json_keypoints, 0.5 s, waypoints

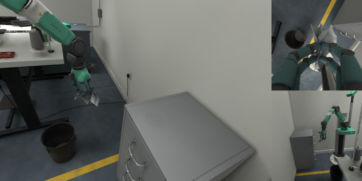R 312 -457 780, 4 -7 -100, -87 -49 0, 0, tips 18 0 145, 18 16 145, -18 11 144, -18 -6 143. Camera -300 -402 1239, 70 -42 -58, -42 -90 13
{"arm": {"points": [306.7, -448.1, 899.3, 320.5, -452.2, 779.7, 302.9, -462.0, 779.7], "thumb": [18.4, -0.2, 145.5], "index": [18.4, 16.0, 145.2], "middle": [-18.4, 11.2, 143.7], "ring": [-18.4, -6.3, 143.4]}}

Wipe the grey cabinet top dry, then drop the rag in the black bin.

{"arm": {"points": [355.8, -393.0, 794.8, 368.2, -392.3, 675.0, 352.3, -404.4, 675.0], "thumb": [18.2, 12.1, 139.0], "index": [18.4, -2.6, 137.8], "middle": [-18.4, -1.8, 138.3], "ring": [-18.4, 6.6, 137.1]}}
